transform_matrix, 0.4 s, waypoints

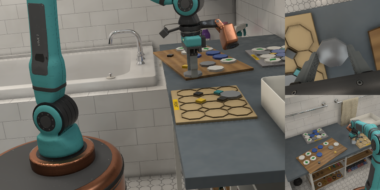R 506 -329 58, 0 1 -100, 23 97 1, 57. Camera 16 -1504 415, 24 92 -32, 95 -29 -9
matrix: -0.972 0.235 0.005 0.506 0.235 0.972 0.008 -0.329 -0.003 0.009 -1.000 0.058; gripper: 0.057

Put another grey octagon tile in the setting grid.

matrix: -0.958 0.287 0.004 0.456 0.287 0.958 0.000 -0.420 -0.004 0.001 -1.000 0.051; gripper: 0.047
